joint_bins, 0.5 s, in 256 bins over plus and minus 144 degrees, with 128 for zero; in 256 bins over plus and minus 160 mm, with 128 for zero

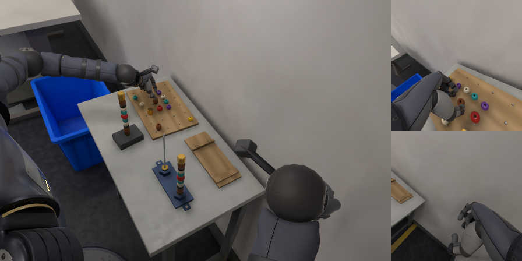R joints 132 82 -106 113 -94 79 -148, 478 -391 385, 0 0 -100, 100 0 0, 21, tips 16 22 106, 17 73 107, 6 44 74, -10 40 66, -22 39 59. L joints 54 54 -70 88 28 -60 106, 643 365 67, 30 -23 -93, -62 -79 -1, 20, tips 15 -22 124, 15 -71 125, 6 -44 75, -10 -40 66, -22 -39 59. Torso joints 727. Base. Camera 143 -465 895, 45 50 -74, 78 -62 6

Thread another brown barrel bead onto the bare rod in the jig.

128 128 128 128 128 128 128 56 128 128 128 128 128 128 128 128 128 128 128 128 128 128 128 126 126 128 125 126 131 129 54 128 128 128 128 128 128 128 128 128 128 128 128 128 128 128 128 128 128 128
